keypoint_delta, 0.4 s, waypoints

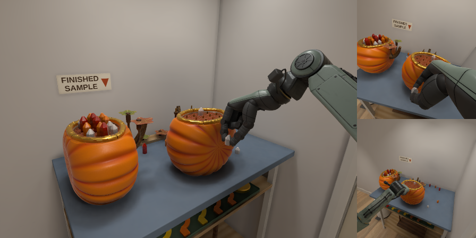R 153 231 532, -36 91 -20, -49 0 87, 3, tips 20 40 148, 22 72 149, 8 54 76, -13 52 67. Base. Camera 414, 1 31 95, 100 -2 0

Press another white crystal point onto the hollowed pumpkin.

R431447558527499477521499460t502515495i502485495m500500500r500500500 B500500500
